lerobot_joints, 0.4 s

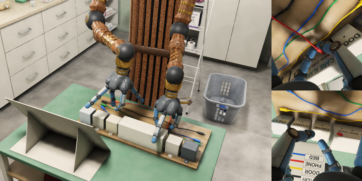R joints 19 23 -62 85 10 -95 -1, 625 -27 990, 12 -11 -99, 73 69 1, 19, tips 0 -20 179, 145 0 159, 0 18 178, -145 0 159. L joints -60 10 68 86 -6 -79 -108, 633 223 914, 20 -3 -98, 16 99 0, 9, tips 0 13 181, 139 0 161, 1 -15 180, -141 0 161. Torso joints 694. Camera 1743 361 1854, -81 -21 -55, -28 96 5
{"right_j1.pos": 19.3, "right_j2.pos": 22.9, "right_j3.pos": -62.4, "right_j4.pos": 85.2, "right_j5.pos": 10.5, "right_j6.pos": -95.1, "right_j7.pos": -1.1, "right_grip.pos": 9, "right_thumb_x.pos": 0.0, "right_thumb_y.pos": -20.0, "right_thumb_z.pos": 179.1, "right_index_x.pos": 144.9, "right_index_y.pos": 0.0, "right_index_z.pos": 158.6, "right_middle_x.pos": 0.0, "right_middle_y.pos": 18.2, "right_middle_z.pos": 178.2, "right_ring_x.pos": -144.9, "right_ring_y.pos": 0.0, "right_ring_z.pos": 158.6, "left_j1.pos": -59.6, "left_j2.pos": 10.3, "left_j3.pos": 68.3, "left_j4.pos": 86.2, "left_j5.pos": -6.1, "left_j6.pos": -78.6, "left_j7.pos": -108.0, "left_grip.pos": 4, "left_thumb_x.pos": 0.0, "left_thumb_y.pos": 13.5, "left_thumb_z.pos": 180.9, "left_index_x.pos": 139.4, "left_index_y.pos": 0.0, "left_index_z.pos": 161.3, "left_middle_x.pos": 0.6, "left_middle_y.pos": -14.8, "left_middle_z.pos": 180.3, "left_ring_x.pos": -140.6, "left_ring_y.pos": 0.1, "left_ring_z.pos": 160.6, "t1.pos": 693.8}

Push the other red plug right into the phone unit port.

{"right_j1.pos": 30.1, "right_j2.pos": 8.9, "right_j3.pos": -60.4, "right_j4.pos": 96.5, "right_j5.pos": 3.4, "right_j6.pos": -101.1, "right_j7.pos": 3.2, "right_grip.pos": 11, "right_thumb_x.pos": 0.0, "right_thumb_y.pos": -20.4, "right_thumb_z.pos": 178.8, "right_index_x.pos": 146.2, "right_index_y.pos": 0.0, "right_index_z.pos": 157.5, "right_middle_x.pos": 0.0, "right_middle_y.pos": 20.1, "right_middle_z.pos": 178.7, "right_ring_x.pos": -146.1, "right_ring_y.pos": 0.0, "right_ring_z.pos": 157.5, "left_j1.pos": -59.1, "left_j2.pos": 12.8, "left_j3.pos": 67.5, "left_j4.pos": 93.5, "left_j5.pos": -9.0, "left_j6.pos": -87.0, "left_j7.pos": -103.9, "left_grip.pos": 11, "left_thumb_x.pos": 0.0, "left_thumb_y.pos": 21.1, "left_thumb_z.pos": 178.7, "left_index_x.pos": 141.3, "left_index_y.pos": 0.0, "left_index_z.pos": 160.9, "left_middle_x.pos": -0.3, "left_middle_y.pos": -21.1, "left_middle_z.pos": 178.7, "left_ring_x.pos": -144.9, "left_ring_y.pos": 0.1, "left_ring_z.pos": 158.6, "t1.pos": 694.2}
